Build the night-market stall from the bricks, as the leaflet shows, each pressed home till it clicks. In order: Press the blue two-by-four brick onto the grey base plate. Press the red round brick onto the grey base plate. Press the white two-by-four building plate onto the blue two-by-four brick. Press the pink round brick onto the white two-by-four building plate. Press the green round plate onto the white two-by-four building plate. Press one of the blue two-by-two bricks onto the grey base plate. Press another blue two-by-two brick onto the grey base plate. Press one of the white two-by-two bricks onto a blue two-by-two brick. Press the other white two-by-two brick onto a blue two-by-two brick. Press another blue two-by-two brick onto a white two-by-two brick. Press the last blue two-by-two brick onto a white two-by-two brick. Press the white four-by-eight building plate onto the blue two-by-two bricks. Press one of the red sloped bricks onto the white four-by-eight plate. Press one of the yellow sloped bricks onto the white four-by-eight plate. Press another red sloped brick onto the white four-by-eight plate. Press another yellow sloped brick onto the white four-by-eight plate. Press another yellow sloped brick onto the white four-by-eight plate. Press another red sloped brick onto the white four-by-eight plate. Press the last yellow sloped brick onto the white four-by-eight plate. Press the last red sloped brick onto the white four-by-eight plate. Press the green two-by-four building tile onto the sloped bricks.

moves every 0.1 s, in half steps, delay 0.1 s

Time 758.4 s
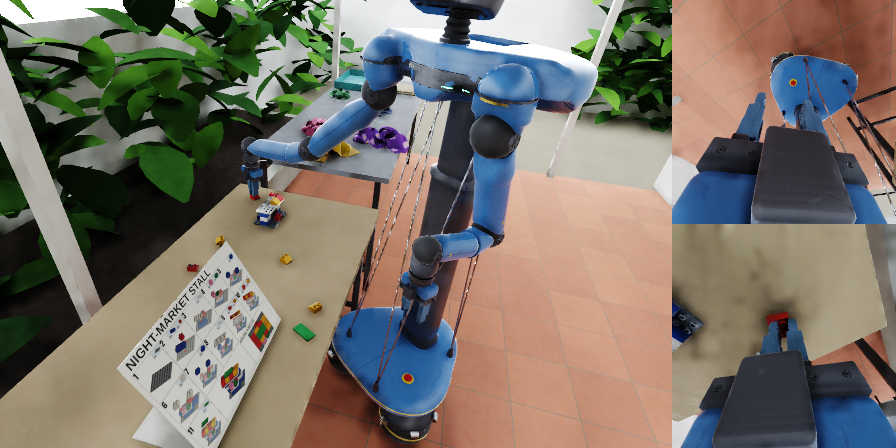C533 R414719638500600500426500567009e481643597 L564705447500600500442500582050e624664497

hold
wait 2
R501486496500498500500
R505472488500496500500
R515474471499492498500
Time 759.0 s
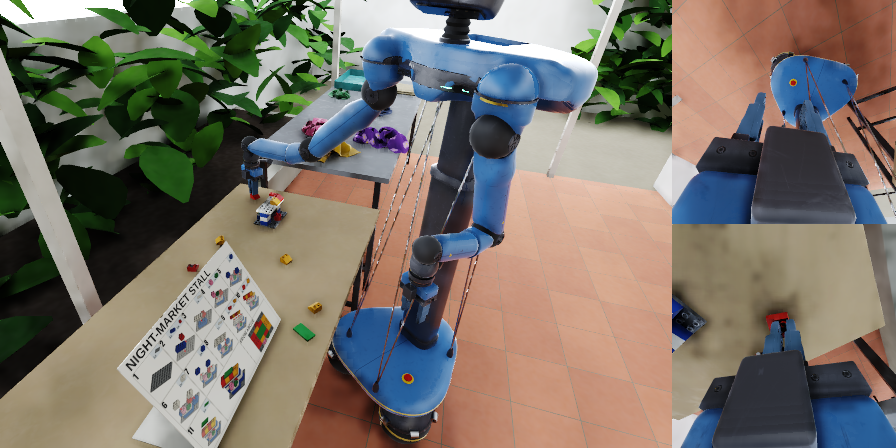C533 R414717637500600500425500566009e482644597 L564705447500600500442500582050e624664497

R526482456499488498500
R526490456500488500500
R520498464500492500500
R512500474500494500500
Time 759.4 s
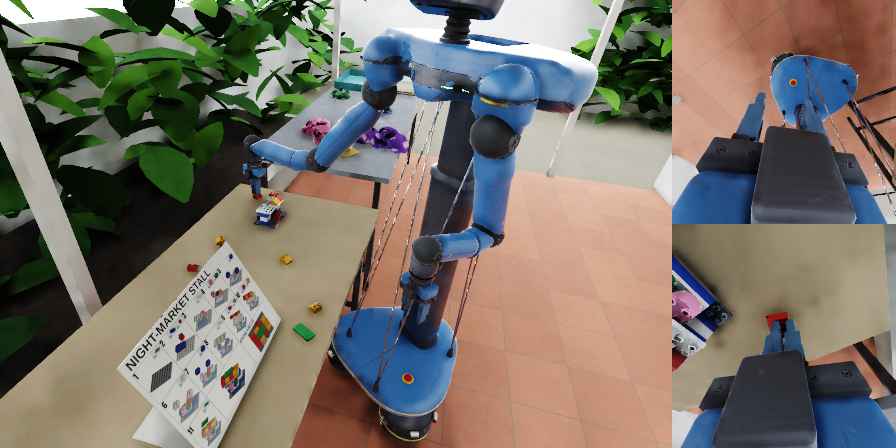C533 R419713629500600500420500561009e489652590 L564705447500600500442500582050e624664497

R507500486
hold
R501500498
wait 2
L500498500
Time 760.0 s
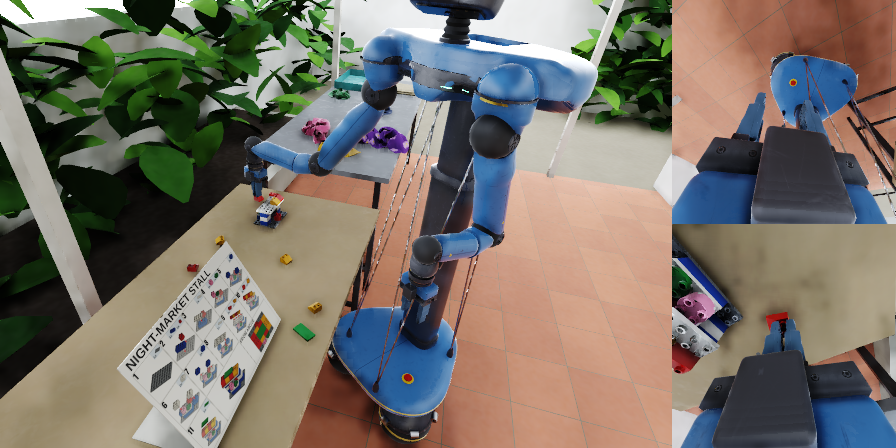C533 R421713626500600500419500559009e491654588 L564705447500600500442500582050e624664497

R500490500e499488502 L500490500e500490500
R500474500e499472502 L500474500e500474500
R500458500e499460502 L500460500e500462500
R500450500e499458502 L500452500e499458498
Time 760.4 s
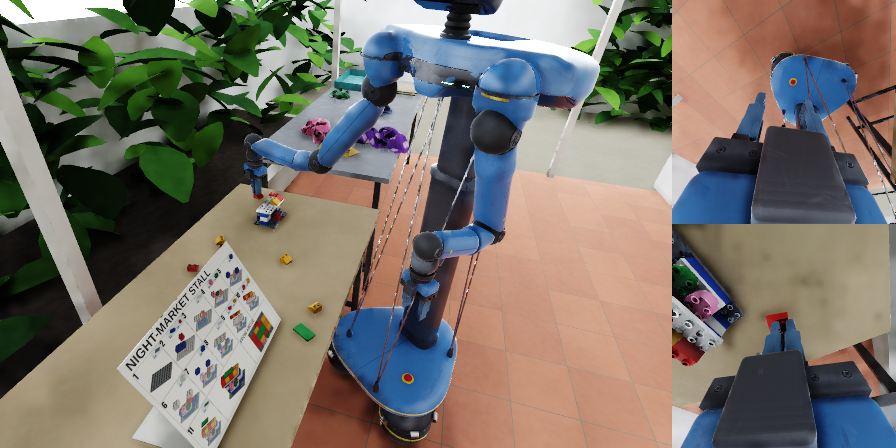C533 R421709626500600500419500559009e491652588 L564701447500600500442500582050e624661497

R500450500e499458502 L500450500e498460499
R500458500e499460502 L500458500e500460500
R500472500e501460502 L500472500e503460503
hold
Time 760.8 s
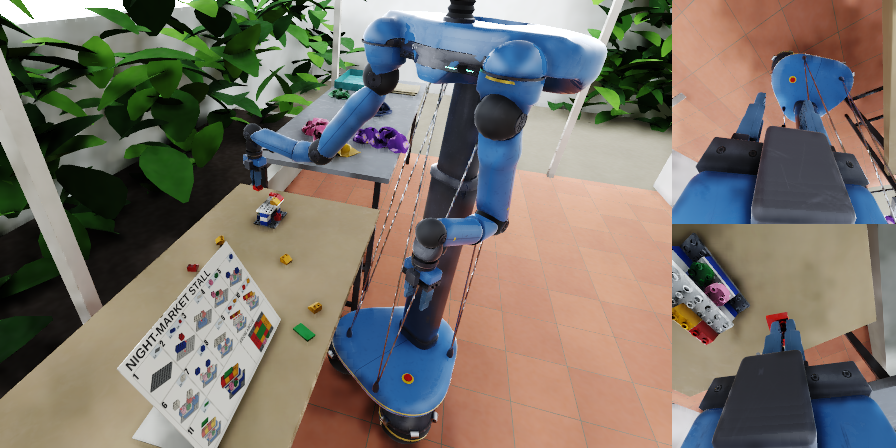C533 R421699626500600500419500559009e491642588 L564691447500600500442500582050e624652497

hold
hold
hold
hold
R509496487500496500500
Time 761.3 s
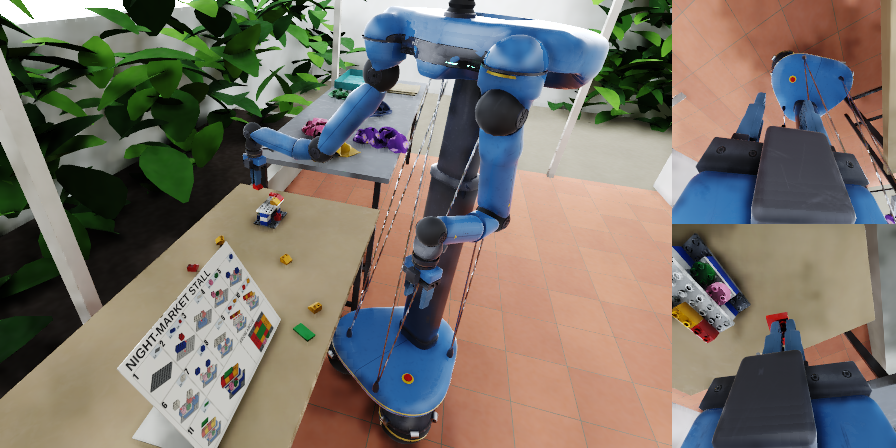C533 R421699626500600500419500559009e491640588 L564690447500600500442500582050e624649497

R518492473499492498500
R525486454499488498500
R533482438498484501500
R539480428498482501500
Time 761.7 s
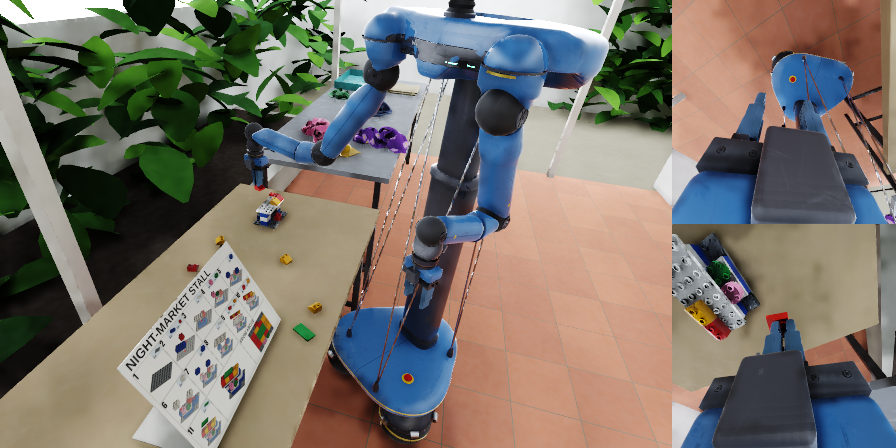C533 R424697620500600500416500554009e495643584 L564690447500600500442500582050e624649497

R540480425500480500500
R539480428499480498500
R538482430498482499500
R533488438498484499500
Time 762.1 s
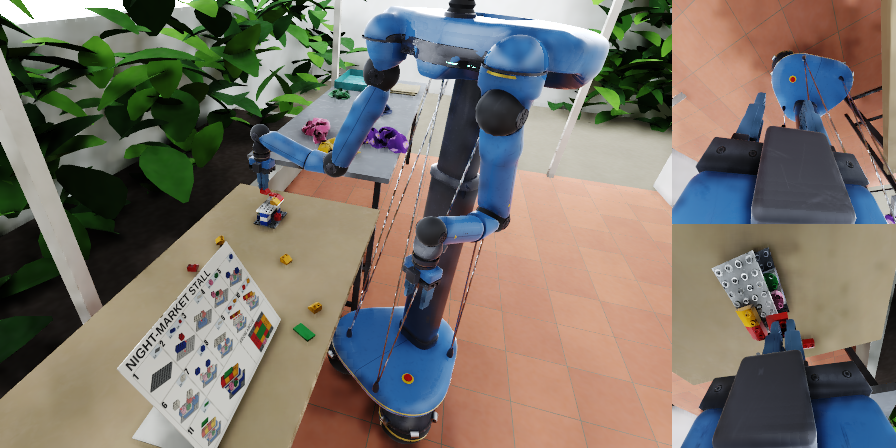C533 R433693604500600500409500541009e506649576 L564690447500600500442500582050e624649497

R530496447499486498500
R522502459500490500500
R515510471498492501500
R508512483
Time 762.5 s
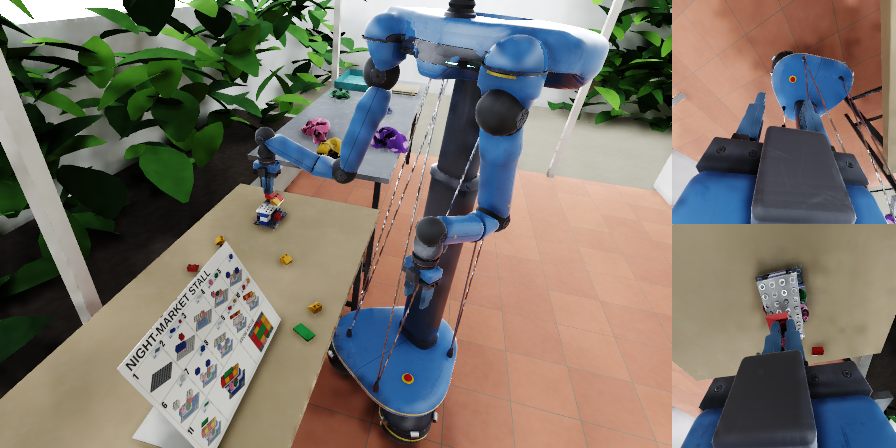C533 R439691592500600500405500531009e514652571 L564690447500600500442500582050e624649497

R503512495
R500506500
hold
hold
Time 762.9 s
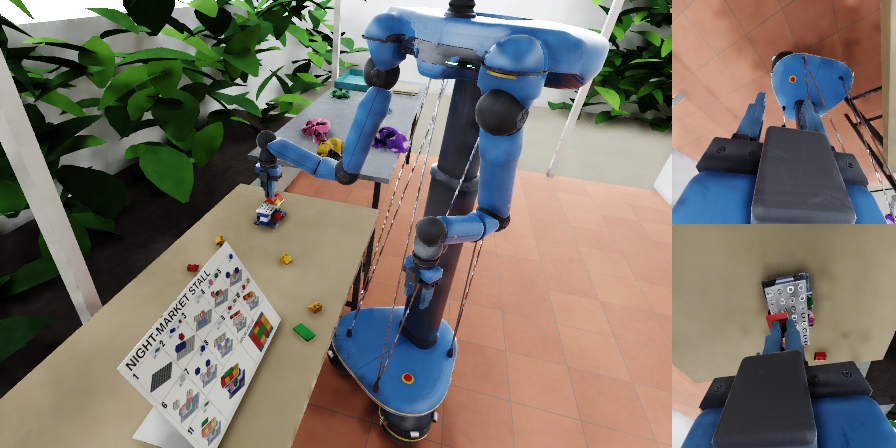C533 R440694590500600499404501529009e515653570 L564690447500600500442500582050e624649497

R500510500502500499500
R498520501502502501500
R500524500
R500522500
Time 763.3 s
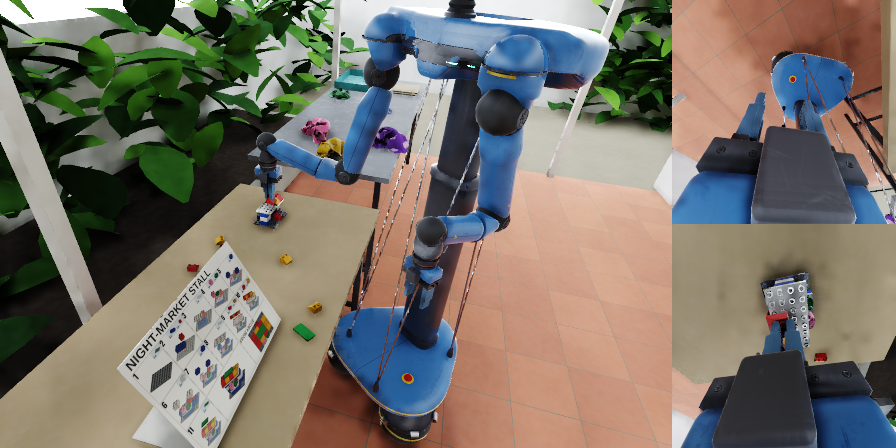C533 R440696590500600500405500530009e516653569 L564690447500600500442500582050e624649497

R501514502
R501506504
R503506503
R502510501
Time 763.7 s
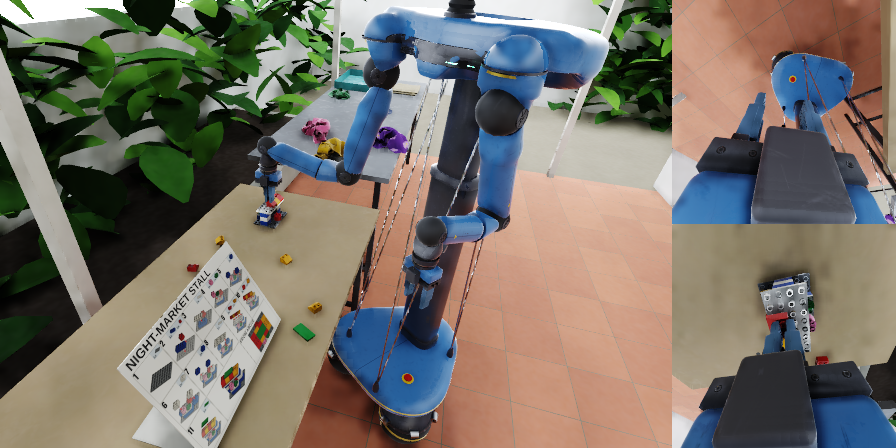C533 R440699590499600500405500530009e517653569 L564690447500600500442500582050e624649497

R500516500501500502500
R500520500501500504500
R500518500
hold
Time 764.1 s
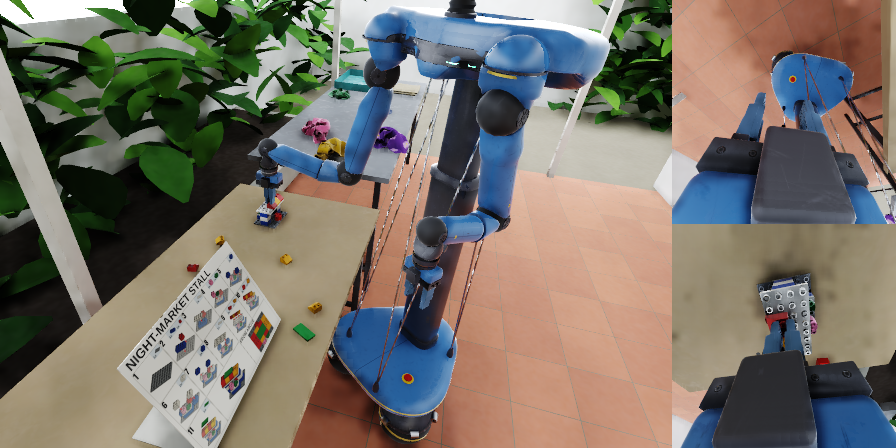C533 R441701591498600500405498530009e518653569 L564690447500600500442500582050e624649497

hold
R500506500499500496500
R500500500499500496510
R500498500499500496507
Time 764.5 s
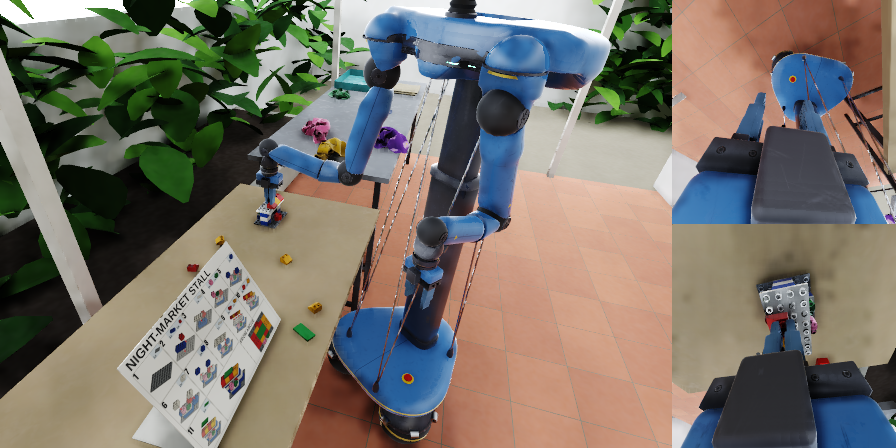C533 R441701591498600500405498530009e518653569 L564691447500600500442500582050e624649497

hold
hold
hold
hold
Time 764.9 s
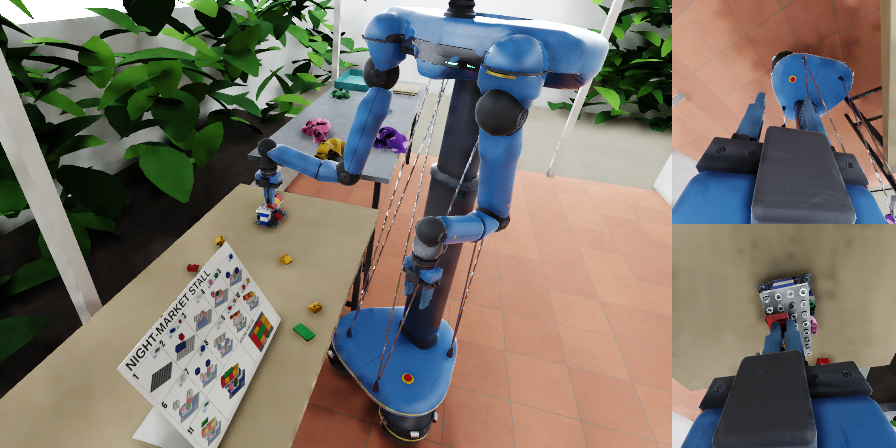C533 R440701591500600500405500530009e517653569 L564690447500600500442500582050e624649497

hold
hold
R500496500
R501486496
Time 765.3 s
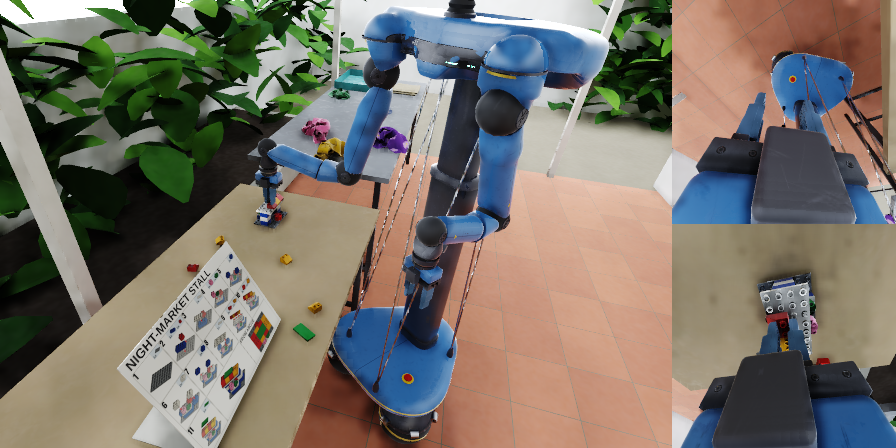C533 R441701591500600500405500530016e517653569 L564690447500600500442500582050e624649497

R504476484500502500500
R516482457500506500500
R523494430500510500500
R527504414500512500500
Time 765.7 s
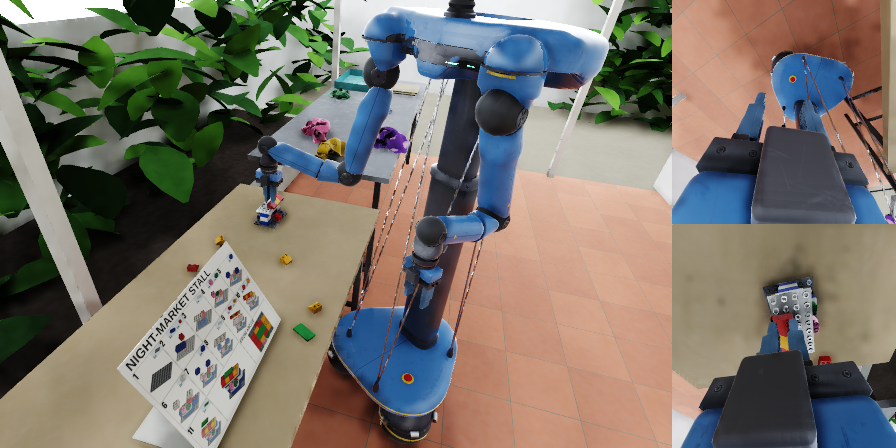C533 R442698586500600500405500532016e519653568 L564690447500600500442500582050e624649497

R530512409500512500500
R530518409500512500500
R529518412498514499500
R529518412498514499500
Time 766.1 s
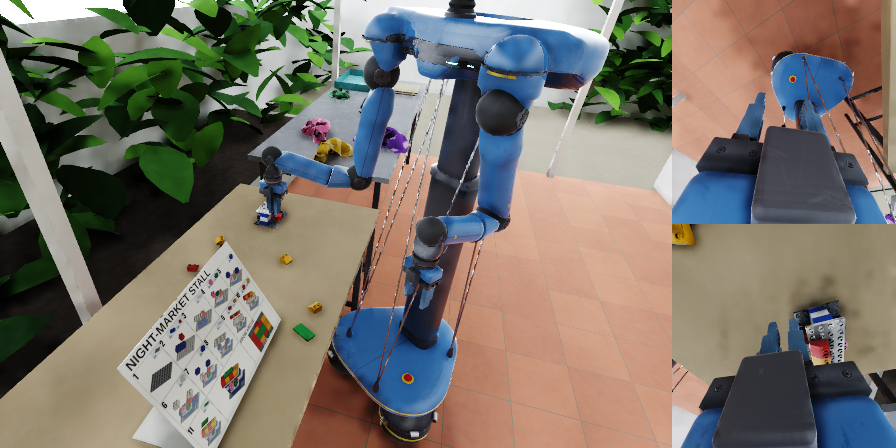C533 R449700566500600501409499541016e527655564 L564690447500600500442500582050e624649497

R528518410498512501500
R530518409498512501500
R530518409498512501500
R529522414500512500500
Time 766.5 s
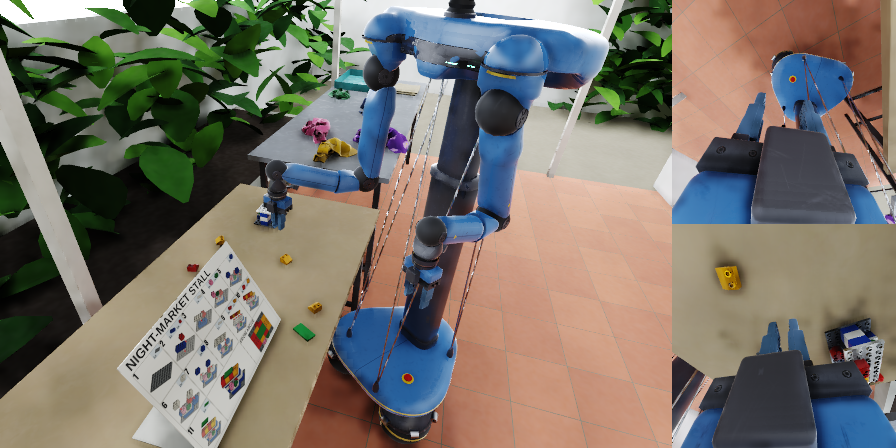C533 R455704547500600500413500550016e533655563 L564690447500600500442500582050e624649497

R526524419500512500500
R520526435498510499500
R513526453498506499500
R506524474
